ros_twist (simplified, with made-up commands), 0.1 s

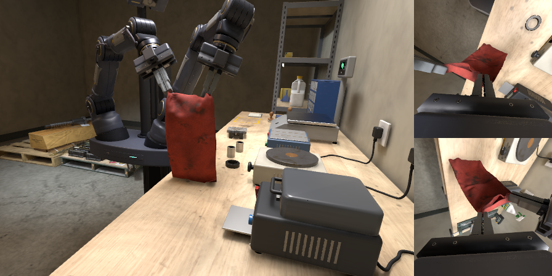R 447 372 275, 39 57 -73, -30 82 48, 2. L 419 476 264, 22 -28 -94, -29 90 -33, 3. Camera 1036 672 321, -92 -28 -27, -30 95 3

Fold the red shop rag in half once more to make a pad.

right_twist: {linear: {x: -0.037, y: -0.029, z: 0.115}, angular: {x: -0.07, y: -0.40, z: 0.61}}
right_gripper: {position: 0.001}
left_twist: {linear: {x: -0.106, y: -0.055, z: 0.118}, angular: {x: -0.12, y: 0.10, z: 0.68}}
left_gripper: {position: 0.003}
